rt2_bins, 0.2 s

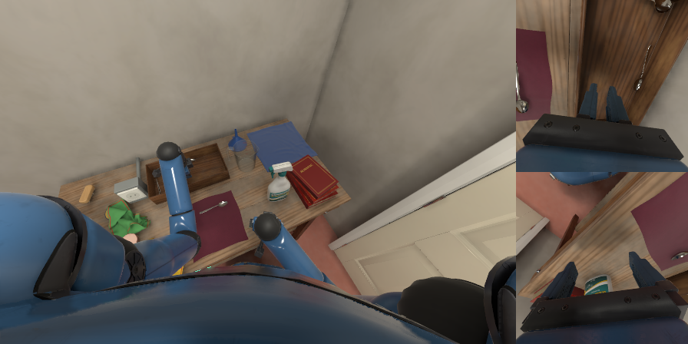R 315 0 88, 31 0 -95, 0 100 0, 94. L 506 393 109, 23 13 -97, 83 50 26, 20. Base. Camera 101 8 790, 55 7 -83, 12 -99 0

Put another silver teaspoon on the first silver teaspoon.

0 128 128 128 128 128 128 0 147 151 127 125 132 129 200 128 128 128
